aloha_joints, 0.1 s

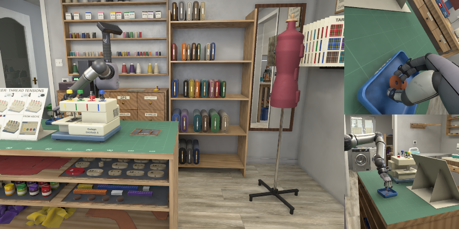R joints 121 66 -81 128 147 -27 -64, -172 -416 29, 0 0 -100, -98 -21 0, 22, tips 13 22 104, 20 57 105, 5 57 105, -8 34 51. Torso joints 792. Base. Camera 722 -1871 388, -7 98 -21, 100 8 0
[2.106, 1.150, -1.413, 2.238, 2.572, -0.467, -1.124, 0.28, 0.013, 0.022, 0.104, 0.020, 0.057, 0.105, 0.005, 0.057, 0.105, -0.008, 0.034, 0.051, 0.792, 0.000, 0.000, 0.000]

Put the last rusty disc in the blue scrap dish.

[2.076, 1.176, -1.360, 2.216, 2.630, -0.464, -1.164, 0.09, 0.013, 0.024, 0.104, 0.020, 0.056, 0.105, 0.005, 0.055, 0.104, -0.008, 0.034, 0.051, 0.792, 0.000, 0.000, 0.000]
